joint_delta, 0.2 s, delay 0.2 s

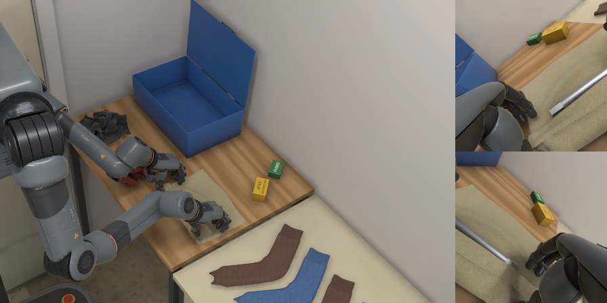R joints -5 23 -30 89 -6 -40 37, 503 -214 819, 4 -1 -100, 100 5 4, 47, tips 17 14 123, 26 78 125, 6 78 125, -15 79 121. L joints 20 15 -68 76 -17 -60 86, 492 -11 819, 4 0 -100, -100 -6 -4, 48, tips 16 -13 123, 26 -78 125, 6 -78 125, -15 -79 121. Torso joints 835. Base. Camera -135 -1134 2242, 43 57 -70, 84 -54 7

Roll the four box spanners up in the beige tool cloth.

R496507501525507483496499t500500500i500500500m500500500r500500500 L498507506525505484488499t500498500i500500500m500500500r500500500 B500500500
